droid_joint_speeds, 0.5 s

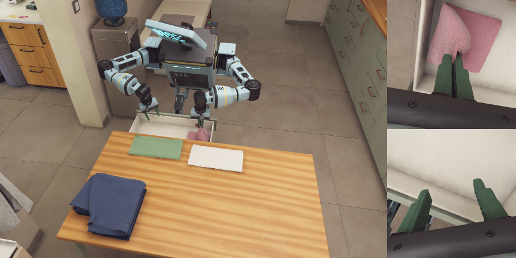R joints 124 50 -98 120 -85 75 -144, 430 -172 824, -8 18 -98, 53 -83 -19, 59. L joints 121 36 -91 109 -93 91 -106, 482 148 840, 1 5 -100, 2 -100 -5, 3. Torso joints 331. Base. Camera 1740 327 2033, -71 -13 -69, -17 98 0

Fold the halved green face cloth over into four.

[0.00, 0.00, 0.00, 0.00, 0.00, 0.00, 0.00, 0.47, -0.04, -0.30, -0.09, -0.15, -0.09, 0.05, 0.23, 1.00, 0.001, 0.000, 0.000, 0.000]
